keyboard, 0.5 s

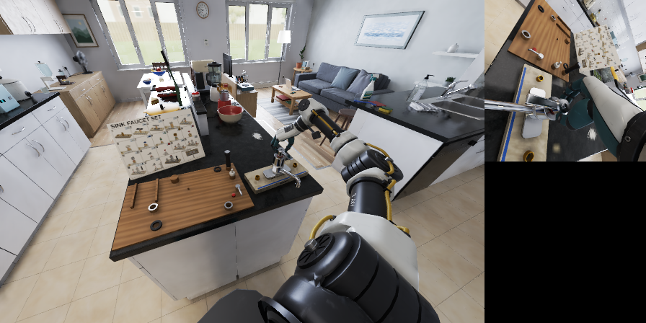R 187 445 642, 0 98 21, -100 0 0, 27, tips 16 25 124, 23 68 125, 7 66 125, -10 43 56, -22 42 51. Base. Head -42 38. Camera 624, 0 63 78, 100 0 0

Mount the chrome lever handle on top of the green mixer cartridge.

> w2 x15
